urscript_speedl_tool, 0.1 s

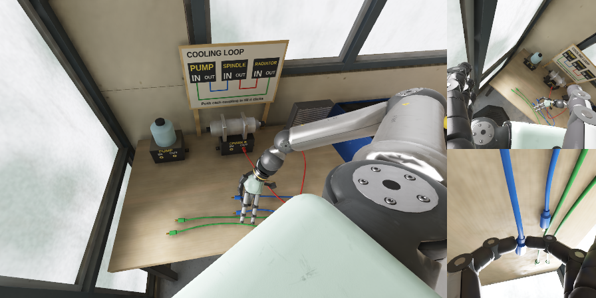R 69 675 322, -41 90 -17, 13 -13 -98, 9, tips 0 -15 129, 23 104 128, 0 12 131, -23 104 128. L -264 -53 -103, -30 62 73, 70 -37 61, 126, tips 0 76 145, 23 -74 147, 0 -74 147, -23 -74 147. Base. Head -36 49. Camera 1568, 0 75 66, 100 0 0

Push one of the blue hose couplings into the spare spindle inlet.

speedl(in_tool([-0.055, -0.105, -0.092, 0.44, -0.08, 0.92]), a=5) # right
rq_move(255) # right
set_thumb([0.000, 0.000, 0.000]) # right
set_index([0.000, 0.000, 0.000]) # right
set_middle([0.000, 0.000, 0.000]) # right
set_ring([0.000, 0.000, 0.000]) # right
speedl(in_tool([-0.002, -0.001, -0.004, 0.00, 0.00, 0.00]), a=5) # left
rq_move(0) # left
set_thumb([0.000, 0.000, 0.000]) # left
set_index([0.000, 0.000, 0.000]) # left
set_middle([0.000, 0.000, 0.000]) # left
set_ring([0.000, 0.000, 0.000]) # left
set_base([0.000, 0.000, 0.00])
set_head([0.00, 0.00])
